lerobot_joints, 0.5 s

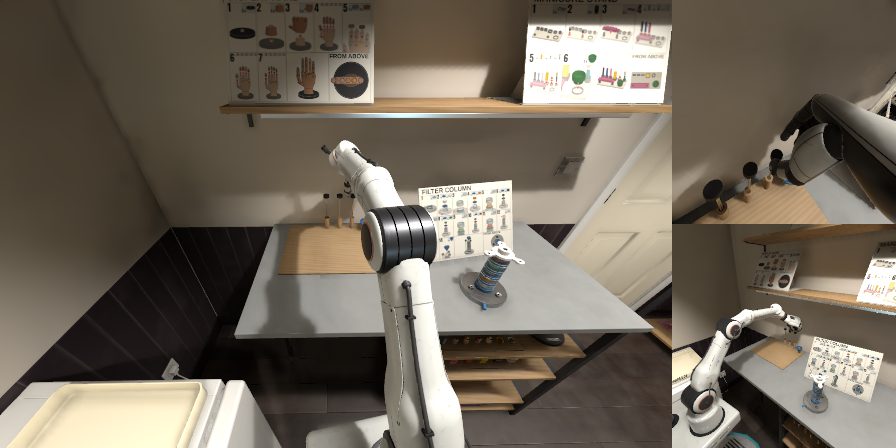R joints 0 33 63 -53 54 70, 887 -86 1115, 41 8 -91, 50 -86 15, 25, tips 22 35 177, 22 99 179, 9 62 105, -14 57 94, -30 56 85. Torso joints 469. Base. Camera 30 142 1553, 81 -14 -57, -17 -99 0
{"j1.pos": 0.3, "j2.pos": 33.2, "j3.pos": 63.2, "j4.pos": -52.9, "j5.pos": 53.8, "j6.pos": 69.5, "grip.pos": 18, "thumb_x.pos": 21.6, "thumb_y.pos": 34.6, "thumb_z.pos": 176.7, "index_x.pos": 22.0, "index_y.pos": 99.1, "index_z.pos": 178.6, "middle_x.pos": 8.9, "middle_y.pos": 62.0, "middle_z.pos": 105.0, "ring_x.pos": -14.2, "ring_y.pos": 56.9, "ring_z.pos": 93.8, "little_x.pos": -30.3, "little_y.pos": 55.6, "little_z.pos": 84.7, "t1.pos": 468.6, "forward.pos": 0.0, "left.pos": 0.0, "turn_left.pos": 0.0}

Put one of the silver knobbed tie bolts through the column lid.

{"j1.pos": 0.3, "j2.pos": 33.3, "j3.pos": 63.2, "j4.pos": -52.8, "j5.pos": 53.3, "j6.pos": 69.7, "grip.pos": 18, "thumb_x.pos": 21.7, "thumb_y.pos": 34.0, "thumb_z.pos": 176.7, "index_x.pos": 21.8, "index_y.pos": 98.6, "index_z.pos": 178.5, "middle_x.pos": 8.8, "middle_y.pos": 62.4, "middle_z.pos": 105.1, "ring_x.pos": -14.3, "ring_y.pos": 57.1, "ring_z.pos": 93.1, "little_x.pos": -29.9, "little_y.pos": 55.7, "little_z.pos": 84.9, "t1.pos": 468.7, "forward.pos": 0.0, "left.pos": 0.0, "turn_left.pos": 0.0}
